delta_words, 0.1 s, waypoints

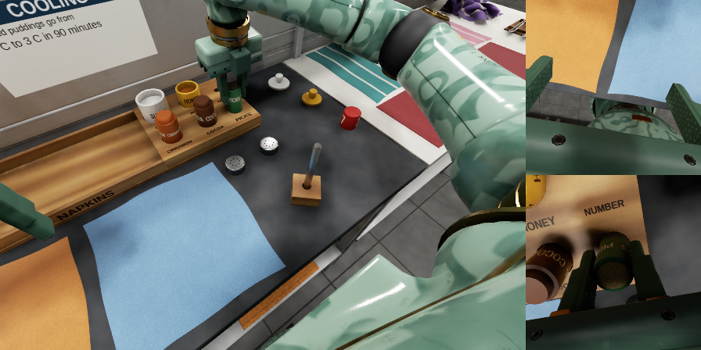R -64 314 437, -5 100 7, 82 1 57, 31. L -256 205 56, 0 100 0, 82 0 57, 110. Base. Head -34 54. Camera 386, 0 81 58, 100 0 0

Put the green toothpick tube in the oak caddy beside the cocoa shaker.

R down 10 tipaway 0 close 5 L right 0 B500499500 E502498
